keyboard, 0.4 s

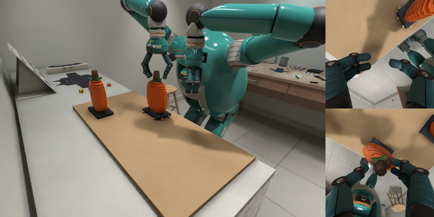R -21 204 742, 0 100 0, -96 0 29, 50, tips 0 -34 146, 12 34 146, -12 33 147. L 103 222 600, -1 100 0, 10 1 99, 36, tips 0 28 130, 12 -26 131, -12 -26 131. Base. Camera 1206, 1 44 90, 100 -1 0

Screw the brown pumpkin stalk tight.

R> a1 r23 L> x1
